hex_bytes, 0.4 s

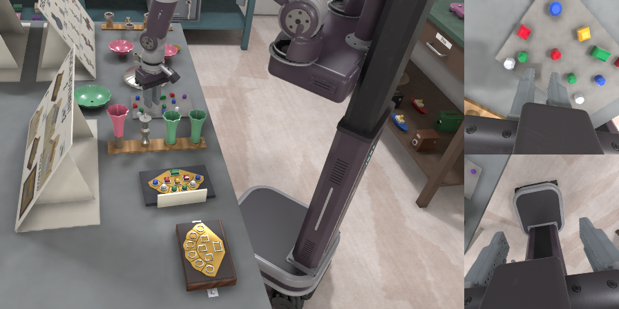R 132 572 1422, 0 100 0, 53 0 85, 94. L -143 858 1192, 0 100 0, 73 0 68, 20. Base. Camera 906, 9 66 75, 99 -13 0

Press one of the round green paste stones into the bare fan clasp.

8008008008008008000008407927EF80B803B21C9A800800800
